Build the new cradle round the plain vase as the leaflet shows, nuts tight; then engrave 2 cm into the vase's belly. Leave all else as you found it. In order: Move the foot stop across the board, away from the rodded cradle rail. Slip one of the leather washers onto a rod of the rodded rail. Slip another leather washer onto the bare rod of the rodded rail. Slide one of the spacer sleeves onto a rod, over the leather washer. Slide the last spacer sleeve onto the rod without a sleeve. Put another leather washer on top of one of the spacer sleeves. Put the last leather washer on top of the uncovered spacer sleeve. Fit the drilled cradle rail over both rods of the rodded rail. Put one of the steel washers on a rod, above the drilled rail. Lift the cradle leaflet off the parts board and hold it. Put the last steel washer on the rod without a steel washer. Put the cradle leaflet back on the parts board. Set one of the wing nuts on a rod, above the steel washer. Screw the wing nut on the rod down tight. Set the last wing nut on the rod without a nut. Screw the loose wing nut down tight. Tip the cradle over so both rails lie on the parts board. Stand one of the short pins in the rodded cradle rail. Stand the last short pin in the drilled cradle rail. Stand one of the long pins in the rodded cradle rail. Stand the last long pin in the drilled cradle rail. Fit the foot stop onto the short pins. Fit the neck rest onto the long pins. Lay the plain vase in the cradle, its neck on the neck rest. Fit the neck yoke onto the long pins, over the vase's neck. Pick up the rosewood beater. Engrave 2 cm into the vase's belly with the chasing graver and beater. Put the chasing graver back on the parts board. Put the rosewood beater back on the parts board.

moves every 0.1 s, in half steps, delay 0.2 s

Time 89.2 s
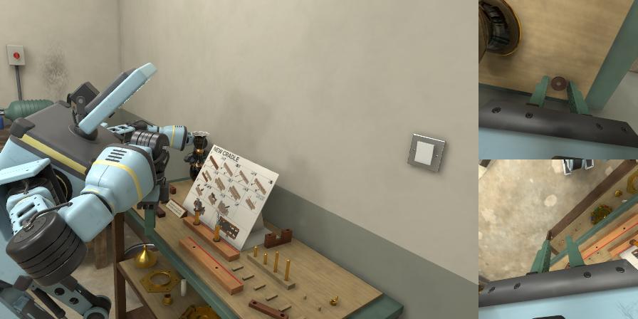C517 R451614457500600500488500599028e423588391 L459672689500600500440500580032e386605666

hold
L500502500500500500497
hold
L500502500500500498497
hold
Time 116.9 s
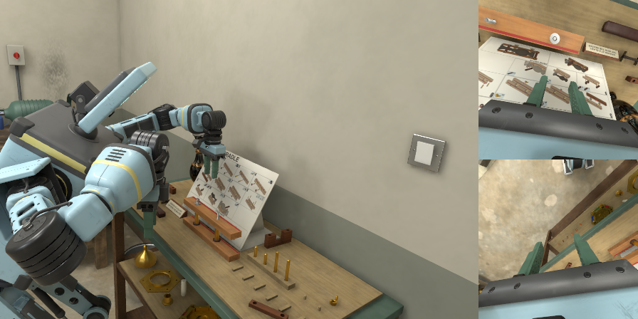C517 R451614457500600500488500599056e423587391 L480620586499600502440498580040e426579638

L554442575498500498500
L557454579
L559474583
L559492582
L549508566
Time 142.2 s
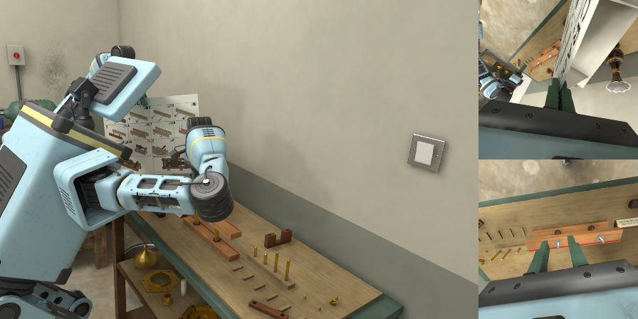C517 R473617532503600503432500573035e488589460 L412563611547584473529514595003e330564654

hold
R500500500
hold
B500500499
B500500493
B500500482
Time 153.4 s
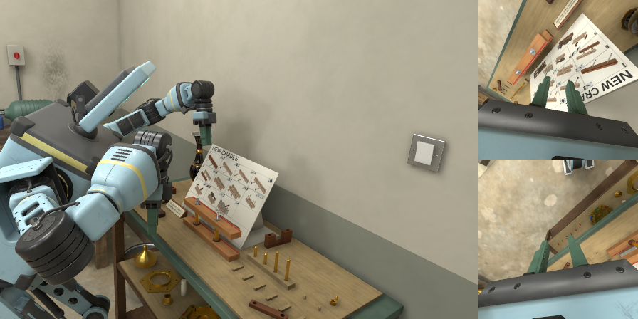C517 R452614459500600500487500599035e426588392 L470598604513598482538512592030e406579654

L416536509510468514500
L416534509508468513500
L416534507509468511500
L420532507509468511500
L437524506507476511500
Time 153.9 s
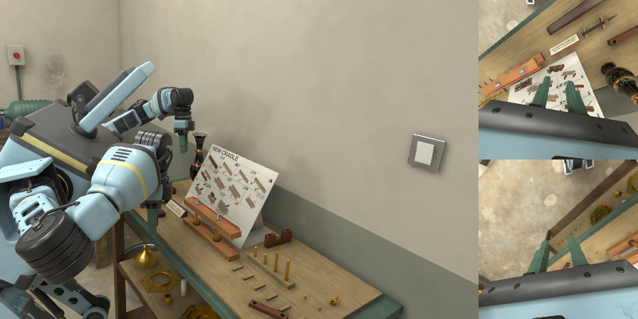C517 R452614459500600500487500599035e426588392 L448608606506600494507506600030e394582661

L455516504505484509500e477502509
L477510503501492504500e483496504
Le492496501
L500500500500500500500
hold
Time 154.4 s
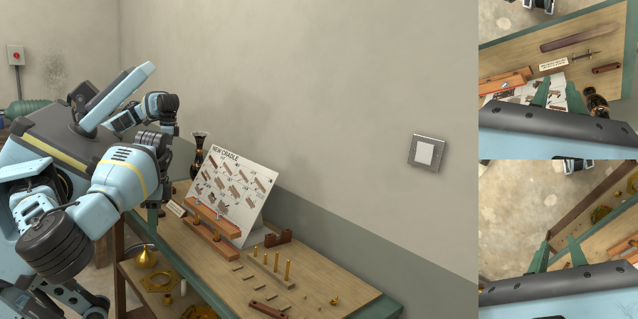C517 R452614459500600500487500599035e426588392 L433614608501600500487500599030e386583664

hold
B501497504
B502492512
B503486521
B505481528
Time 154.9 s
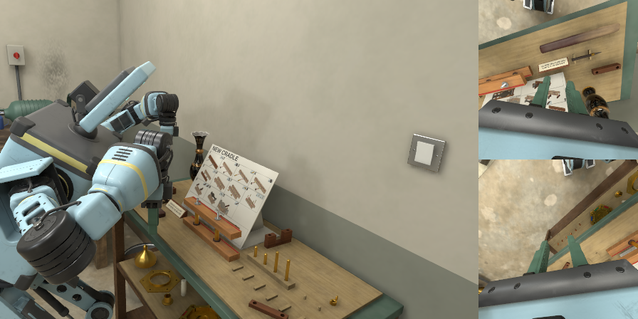C517 R453614459500600500486500599035e427588392 L432614608501600500486500599030e385583664

B506477535
B507473541
B508469546
L500500498 B509466550
B510465553
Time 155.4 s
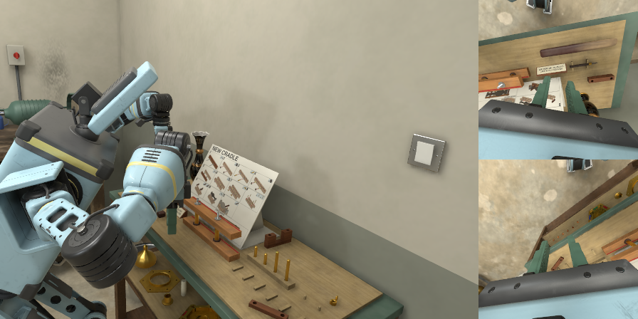C517 R465614461500600499474500596035e445588391 L426614606501600500473500596030e373583657

B510465554
B510465553
B510466552
B509467549
B508470545
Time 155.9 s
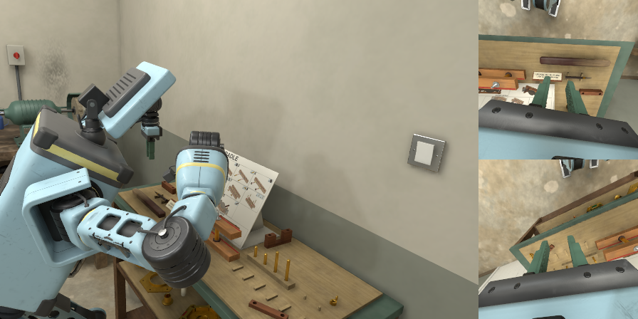C517 R485614467500600500453500588035e484588396 L415614600501600500453500588030e351583637

B507473540
B506478534
B504483527
B503488518
B502493510
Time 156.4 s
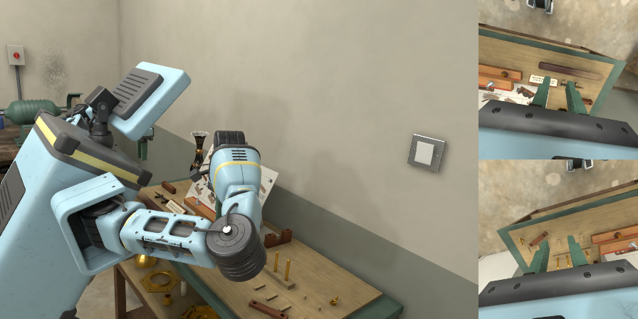C517 R497614473500600500442500581035e503588401 L410614595501600500442500581030e342583624

hold
hold
hold
hold
hold
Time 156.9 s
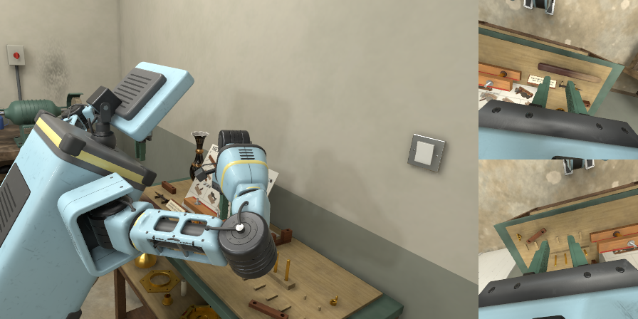C517 R499614475500600500440500580035e509588404 L409614595501600500440500580030e340583621

R514514488
R530530477
R544546465500502500500
R553556457
R558562454500502500500
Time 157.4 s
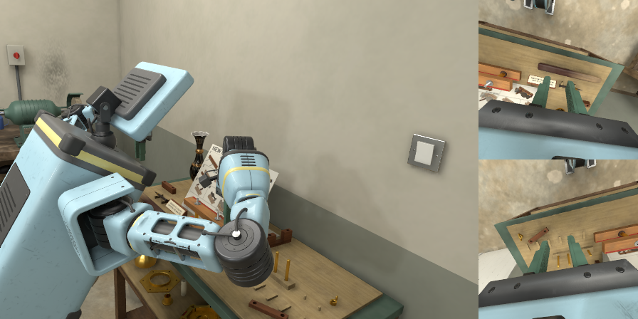C517 R505620470500600500440500580035e506591398 L409614595501600500440500580030e340583621

R559562452500504500500
R561562453
R558562454
R558562454501502498500
R561560453
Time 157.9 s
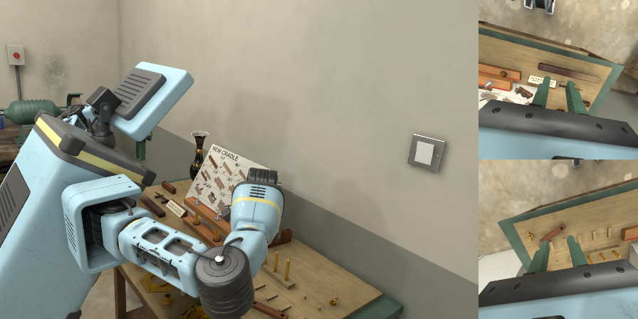C517 R519635459499600500442500581035e499597387 L409614595501600500440500580030e340583621

R561560453500502497500
R558562454498504499500
R553562457
R548560463501502498500
R531552476
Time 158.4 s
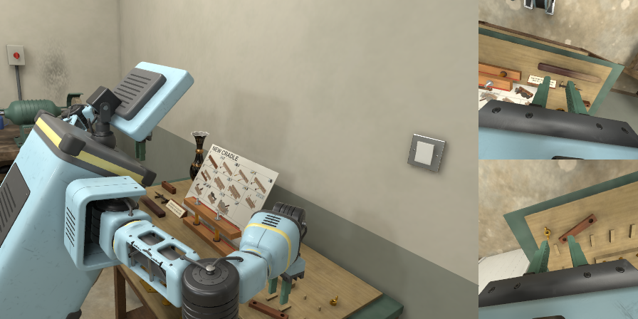C517 R535652446499600500444500583035e494600381 L409614595501600500440500580030e340583621

R514540488
R504522498
hold
R499500502
hold
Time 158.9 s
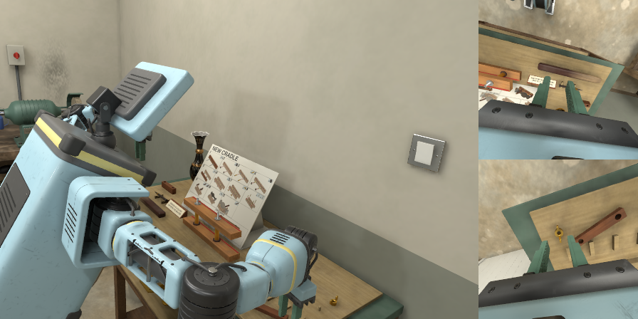C517 R541662442500600500444500583035e493601381 L409614595501600500440500580030e340583621

R500500500
hold
R497510500
R493524500500502500500
R493534500
R496532499
R498528499
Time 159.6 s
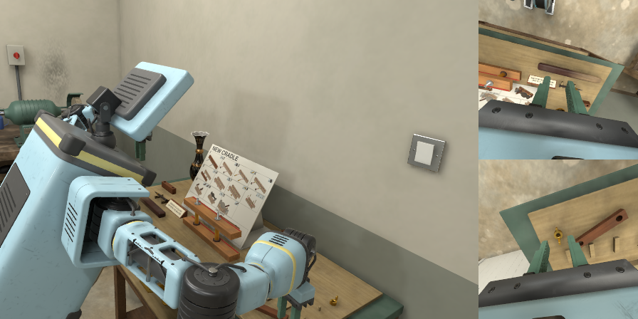C517 R540665442500600500445500583035e493601381 L409614595501600500440500580030e340583621

R500524500
R500518500
R500508500
hold
hold
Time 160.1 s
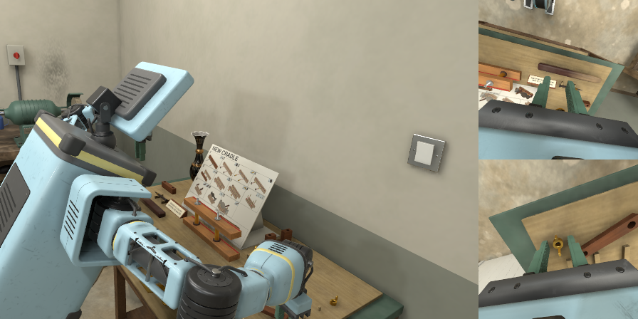C517 R539672442500600500445500583035e493602381 L409614595501600500440500580030e340583621

hold
R500500500499500502465
hold
hold
hold
hold
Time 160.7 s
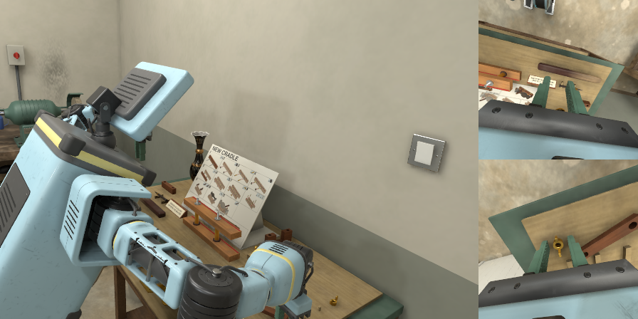C517 R539672442499600500445500583035e493602381 L409614595501600500440500580030e340583621

hold
hold
hold
hold
hold
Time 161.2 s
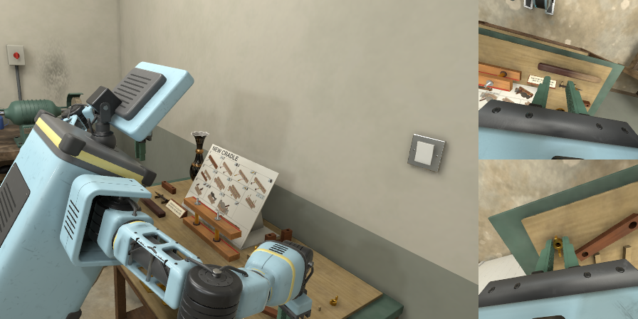C517 R539672442499600500445500583017e493602381 L409614595501600500440500580030e340583621

R496478509
R489458522
R475456549
R463462575
R459466587500498500500e537498541
R458468589e539494545
